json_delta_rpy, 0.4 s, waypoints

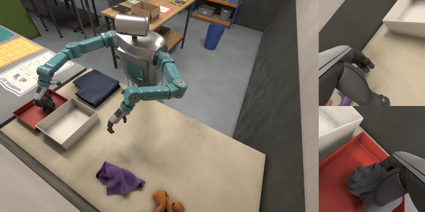R 769 -255 854, 1 0 -100, 100 3 1, 22, tips 15 27 125, 21 63 126, 4 64 125. L 660 283 948, 0 0 -100, -97 23 0, 70, tips 15 -4 125, 21 -89 126, 4 -89 125. Base. Camera 924 658 1684, -55 -28 -79, -54 84 7

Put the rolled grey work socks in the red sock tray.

{"right": {"position": {"x": 1.4, "y": -1.1, "z": -24.3}, "rotation": {"roll": 0.2, "pitch": 0.4, "yaw": 0.0}, "grip": 0.20, "thumb": {"thumb_x": 0.3, "thumb_y": 1.4, "thumb_z": -0.5}, "index": {"index_x": 0.0, "index_y": -1.1, "index_z": -0.2}, "middle": {"middle_x": 0.0, "middle_y": -0.9, "middle_z": -0.5}}, "left": {"position": {"x": -0.1, "y": 0.1, "z": 0.0}, "thumb": {"thumb_x": 0.1, "thumb_y": -0.3, "thumb_z": 0.1}, "index": {"index_x": 0.0, "index_y": -0.6, "index_z": -0.1}, "middle": {"middle_x": 0.0, "middle_y": -0.2, "middle_z": 0.0}}, "base": {"forward": 0.0, "left": 0.1, "turn_left": 0.0}}
